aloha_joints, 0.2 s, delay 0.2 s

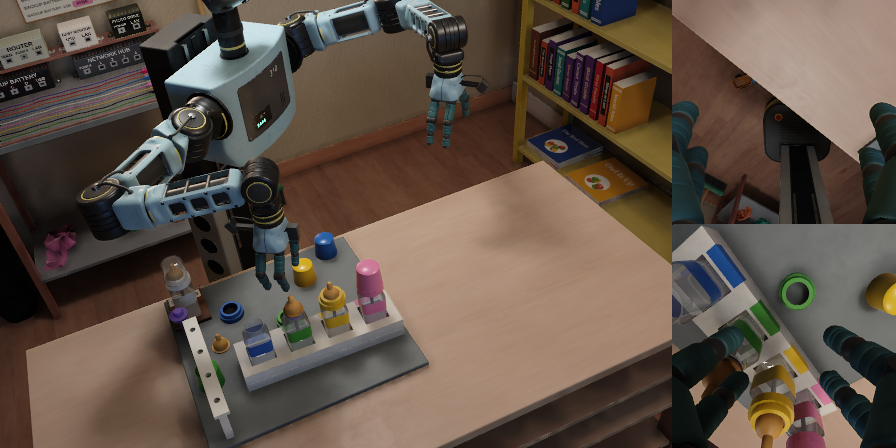R joints 64 93 -53 120 -85 98 104, 369 -397 182, 2 -2 -100, -25 97 -2, 53, tips 19 -35 131, 19 34 131, -19 35 131, -19 -35 131. L joints 105 21 -89 70 -78 100 -39, 538 92 254, 0 0 -100, 0 -100 0, 112, tips 19 66 131, 19 -66 131, -19 -66 131, -19 66 131. Torso joints 677. Base. Camera 1000 -1157 1107, -41 64 -64, 88 45 -11
[1.836, 0.360, -1.560, 1.229, -1.370, 1.751, -0.682, 1.00, 0.019, 0.066, 0.131, 0.019, -0.066, 0.131, -0.019, -0.066, 0.131, -0.019, 0.066, 0.131, 1.114, 1.617, -0.933, 2.103, -1.486, 1.710, 1.816, 0.48, 0.019, -0.035, 0.131, 0.019, 0.034, 0.131, -0.019, 0.035, 0.131, -0.019, -0.035, 0.131, 0.677, 0.000, 0.000, 0.000]

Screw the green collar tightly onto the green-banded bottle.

[1.836, 0.360, -1.560, 1.228, -1.370, 1.750, -0.683, 1.00, 0.019, 0.066, 0.131, 0.019, -0.066, 0.131, -0.019, -0.066, 0.131, -0.019, 0.066, 0.131, 0.923, 1.672, -1.110, 2.190, -1.635, 1.388, 2.532, 0.49, 0.019, -0.036, 0.130, 0.019, 0.036, 0.131, -0.019, 0.035, 0.131, -0.019, -0.035, 0.131, 0.677, 0.000, 0.000, 0.000]
